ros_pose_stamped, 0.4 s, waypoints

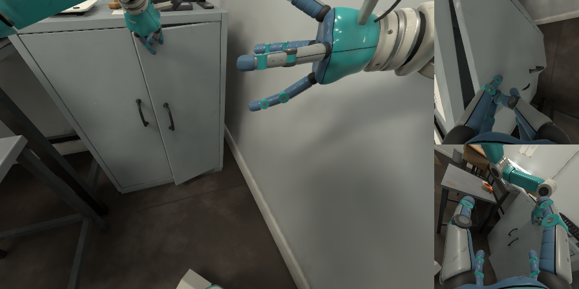R 403 118 881, -23 96 -17, 96 20 -19, 126, tips 0 -73 123, 72 0 123, 0 72 123, -72 0 123. L 570 469 807, 53 27 -80, 5 -96 -29, 0, tips 0 -20 112, 18 0 131, 0 -23 130, -18 0 130. Camera 149 39 966, 63 34 -70, 48 -88 0
right_pose: {position: {x: 0.4026, y: 0.1182, z: 0.8813}, orientation: {x: -0.529, y: -0.553, z: -0.348, w: 0.542}}
right_gripper: {position: 0.1261}
right_thumb: {thumb_x: 0.0000, thumb_y: -0.0725, thumb_z: 0.1232}
right_index: {index_x: 0.0724, index_y: 0.0000, index_z: 0.1233}
right_middle: {middle_x: 0.0000, middle_y: 0.0724, middle_z: 0.1233}
right_ring: {ring_x: -0.0724, ring_y: 0.0000, ring_z: 0.1233}
left_pose: {position: {x: 0.5698, y: 0.4691, z: 0.8072}, orientation: {x: -0.949, y: 0.019, z: -0.278, w: 0.146}}
left_gripper: {position: 0.0000}
left_thumb: {thumb_x: 0.0000, thumb_y: -0.0197, thumb_z: 0.1118}
left_index: {index_x: 0.0181, index_y: 0.0000, index_z: 0.1305}
left_middle: {middle_x: 0.0000, middle_y: -0.0234, middle_z: 0.1304}
left_ring: {ring_x: -0.0178, ring_y: 0.0000, ring_z: 0.1305}

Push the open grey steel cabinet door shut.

right_pose: {position: {x: 0.4027, y: 0.1181, z: 0.8814}, orientation: {x: -0.528, y: -0.553, z: -0.348, w: 0.542}}
left_pose: {position: {x: 0.5911, y: 0.5039, z: 0.8075}, orientation: {x: -0.947, y: 0.009, z: -0.279, w: 0.160}}
left_thumb: {thumb_x: 0.0000, thumb_y: -0.0222, thumb_z: 0.1091}
left_index: {index_x: 0.0176, index_y: 0.0000, index_z: 0.1305}
left_middle: {middle_x: 0.0000, middle_y: -0.0205, middle_z: 0.1303}
left_ring: {ring_x: -0.0176, ring_y: 0.0000, ring_z: 0.1305}
